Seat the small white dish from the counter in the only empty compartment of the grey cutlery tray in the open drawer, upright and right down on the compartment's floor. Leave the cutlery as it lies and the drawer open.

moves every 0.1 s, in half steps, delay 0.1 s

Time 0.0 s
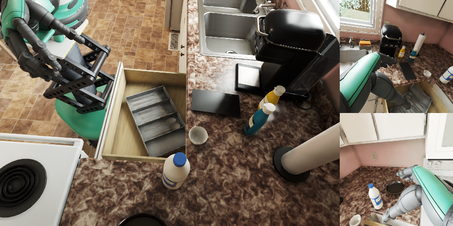C559 R451571324574564477492476403096t515488623i521606624m504606625r487607622l472604602e341577339 L494587430502562422401510505096t515512623i521394624m504394625r487393622l472396602e471626524

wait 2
Ri501500500r500489501l500498501
Ri502500500m501500500r500458494l502476507
Rm502500500r502437467l506446496
Rm502500500r503449447l507439468
Ri501500500r502476456l505461455
Rr501496479l501489465
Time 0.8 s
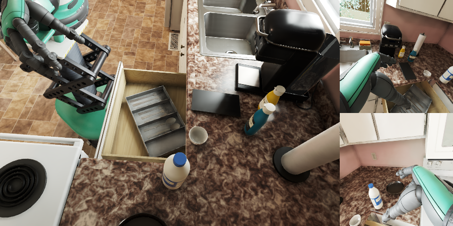C559 R451571324574564477492476403096t515488623i523606624m506606625r489543591l477550598e340577339 L494587430502562422401510505096t515512623i521394624m504394625r487393622l472396602e471626524

Rl500501483
Ri500498501r500501495
R507504500498496504500t500505501i500493501m500495500l501500497
R518510498491492508500
R531520497487488513500t500504501i500496500m500495500
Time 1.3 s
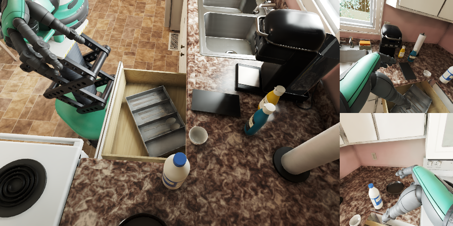C559 R451571324573564478493475403096t515489623i524603625m506605625r490540567l479539560e341577339 L494587430502562422401510505096t515512623i521394624m504394625r487393622l472396602e471626524

R540528496483482518500t500504501m500499500
R546534498479480520500t500508501i500498500m500497500r500500499l500500499
R547538499476478522500t500502500i500501500r500499500
R548540501477478524500t500503500i500498500r500500499
R548540501477476524500t500497499i500501500r500500501
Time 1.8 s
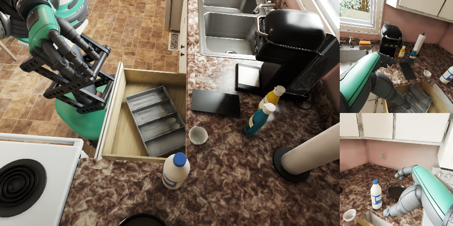C559 R460578324567571477509462408086t515497625i524597625m506600625r490540566l479539560e346575335 L494587430502562422401510505096t515512623i521394624m504394625r487393622l472396602e471626524

R549540500477476524500
R549538500476476522500
R549538500476478522500t500499500
R549538500477478524500
R549538500477478524500e546502479
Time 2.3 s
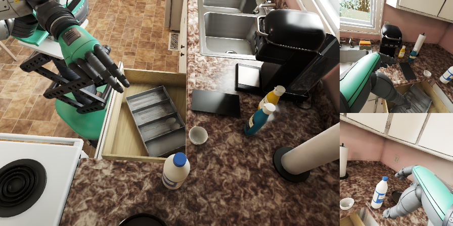C559 R474589324555579473539447425088t515495624i524599625m506599625r490540566l479539559e356574330 L494587430502562422401510505096t515512623i521394624m504394625r487393622l472396602e471626524

R549538500476476522500
R550538502476476522500
R550538502479476523500
R551540499479478523500
R551540499476478522500e551518483
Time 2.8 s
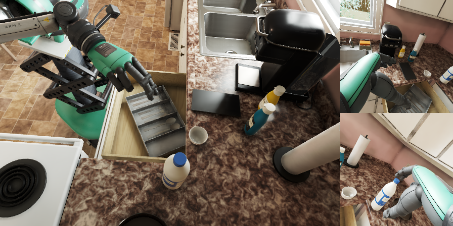C559 R486600324544583466564445447088t515495624i524599625m506599625r490540567l479539559e368577324 L494587430502562422401510505096t515512623i521394624m504394625r487393622l472396602e471626524

R549540500476478522500e547496492
R549538500477476524500
R549538500477476524500
R549538503476476522500
R549540503476476522500
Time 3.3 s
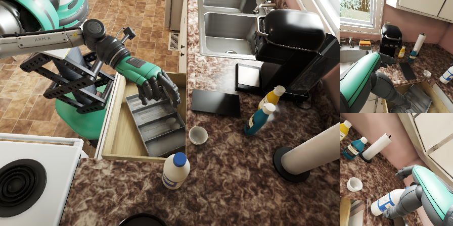C559 R499610323533584456583452472088t515495624i524599625m506599625r490540567l479539559e381574323 L494587430502562422401510505096t515512623i521394624m504394625r487393622l472396602e472626524

R550540502476476522500
R550540502479476523500
R549538500479476523500
R548538501477476524500
R549538503476476522500
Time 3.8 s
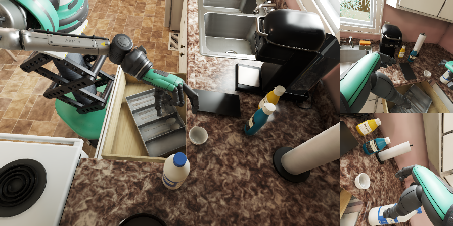C559 R511621323527580446595468500088t515495624i524599625m506599625r490540567l479539559e396564328 L494587430502562422401510505096t515512623i521394624m504394625r487393622l472396602e472626524

R550538502476476522500
R549540500476478522500e563506518
R547538499479478523500e557520509
R541536498480480522500e549524507
R539532499485484514500e546524509
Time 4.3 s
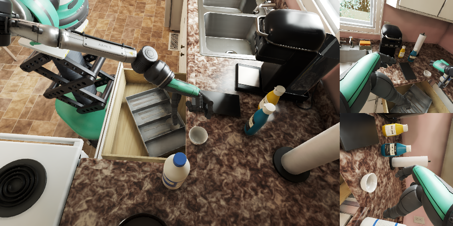C559 R524631323523572434597491524088t515495624i524599625m506599625r490540567l479539559e413562335 L494587430502562422401510505096t515512623i521394624m504394625r487393622l472396602e471626524

R539532502491490508500e540532504
R529522501e528528499
R513510499
hold
hold
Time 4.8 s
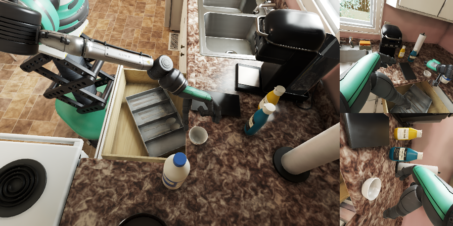C559 R532638323523569431595500532088t515495624i524599625m506599625r490540567l479539559e422568336 L494587430502562422401510505096t515512623i521394624m504394625r487393622l472396602e472626524

R498498501
hold
R500504500
R500518496e503522489
R500536493498500501500e504536483
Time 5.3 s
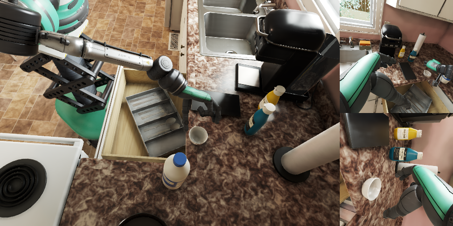C559 R532638323523568431595500532088t515495624i524599625m506599625r490540567l479539559e422568336 L494587430502562422401510505096t515512623i521394624m504394625r487393622l472396602e472626524

R502554487
R503560489
R503556493
R500548496t500504500i500497500m500497500
R499536498t500506500i500495500m500495500
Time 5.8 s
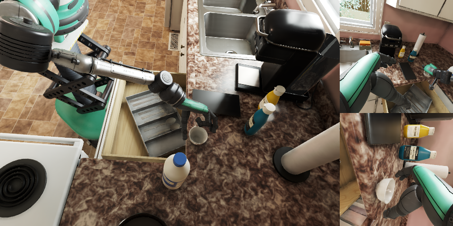C559 R533651321523568430595501531088t515495624i524599625m506599625r490540567l479539559e425577333 L494587430502562422401510505096t515512623i521394624m504394625r487393622l472396602e472626524

R499524498i500495500m500495500
R500512500t500505500i500495500m500495500
Rt500505500i500495500m500495500
Rt500506500i500495500m500495500
Rt500505500i500495500m500495500
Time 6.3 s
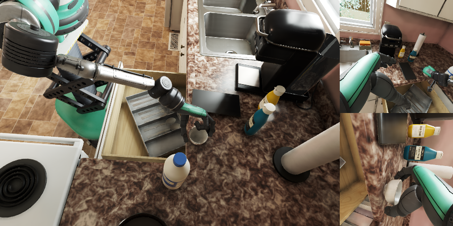C559 R533656320523568430595500532071t515504624i523590625m506591625r490540567l479539559e426580333 L494587430502562422401510505096t515512623i521394624m504394625r487393622l472396602e472626524

Rt500505500i500495500m500495500
Rt500505500i500495500m500495500
Rt500505500i500495500m500495500
Rt500505500i500495500m500495500
Rt500499500i500495500m501500500
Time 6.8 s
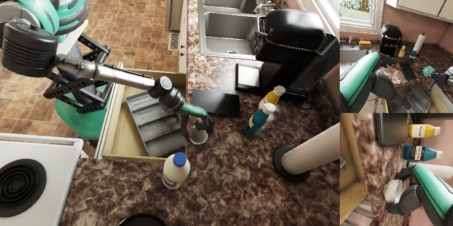C559 R533656320523568430595500532058t515510624i523583625m506584625r490540567l479539559e426580333 L494587430502562422401510505096t515512623i521394624m504394625r487393622l472396602e472626524

Rt500501500i500499500m500499500
Rt500508500i500498500m500497500r500500498
Rt500516499i500495500m500493499r500500497l500500497
Rt501519498i499492499m500491498l501500497
Rr500500497
Rt500517498i499490499m500489498r500500497l501501498
